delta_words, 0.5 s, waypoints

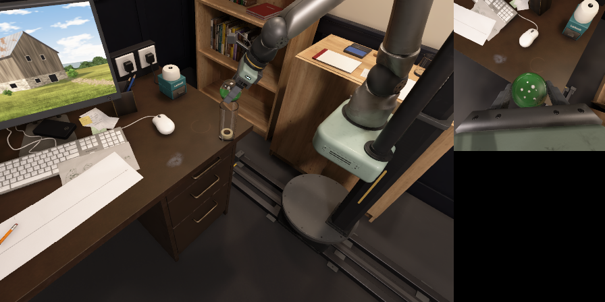R 38 465 679, -47 88 7, 14 0 99, 69. Base. Camera 1418, 5 74 67, 100 -6 0

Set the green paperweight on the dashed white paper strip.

R up 1 tipaway 0 close 10 B513500514
